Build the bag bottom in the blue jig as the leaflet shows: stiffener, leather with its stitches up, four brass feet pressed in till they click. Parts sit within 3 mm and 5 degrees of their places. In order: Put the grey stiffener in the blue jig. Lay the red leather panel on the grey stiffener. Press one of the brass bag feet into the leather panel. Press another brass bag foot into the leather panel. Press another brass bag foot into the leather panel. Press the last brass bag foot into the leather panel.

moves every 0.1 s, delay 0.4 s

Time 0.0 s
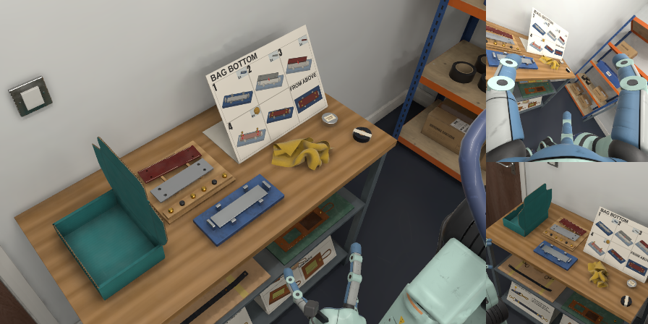C548 R541695353505510599599488496142t500418647i571541647m429541647e580622327

hold
B504500500
B514502500
B528504500
B542505500
B552506500
B558507500
B560508500
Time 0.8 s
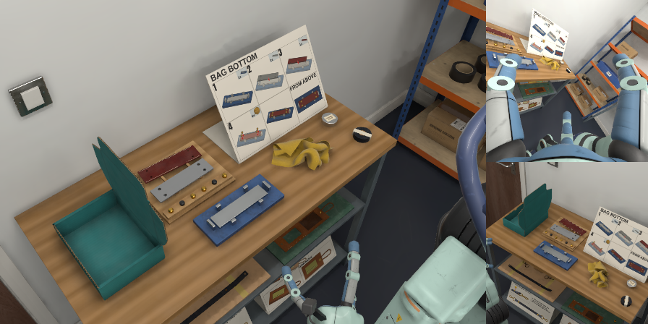C548 R539694354505510599599488497142t500418647i571541647m429541647e578622329

B559508501
B555507501
B547506500
B536504500
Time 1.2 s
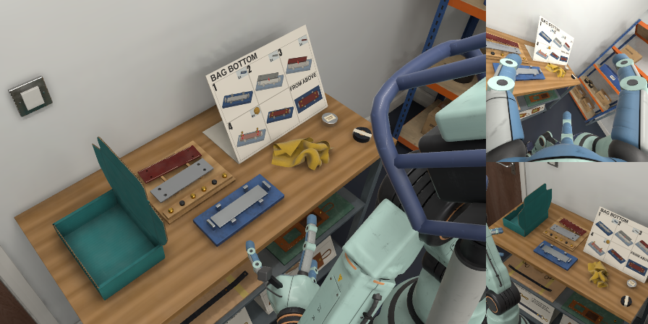C548 R523695368505510599599488496142t500418647i571541647m429541647e562622342

B523503500
B509501500
hold
hold
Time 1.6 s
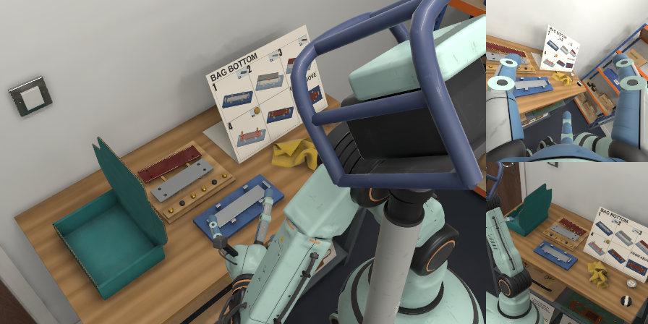C548 R502695384505511599599487497142t500418647i571541647m429541647e543622357

hold
hold
hold
hold
